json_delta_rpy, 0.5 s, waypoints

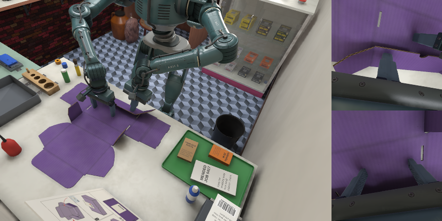R 547 -3 815, 2 0 -100, 0 -100 0, 90. L 494 120 843, 18 -17 -97, -5 -99 16, 0. Base. Camera 977 467 1495, -62 -25 -74, -45 89 8

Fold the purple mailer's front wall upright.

{"right": {"position": {"x": -2.8, "y": -1.6, "z": -9.8}, "rotation": {"roll": 0.1, "pitch": 0.6, "yaw": 0.2}}, "left": {"position": {"x": 2.7, "y": 0.6, "z": -5.2}, "rotation": {"roll": 0.1, "pitch": 0.0, "yaw": 0.1}}, "base": {"forward": 0.0, "left": 0.1, "turn_left": 0.0}}
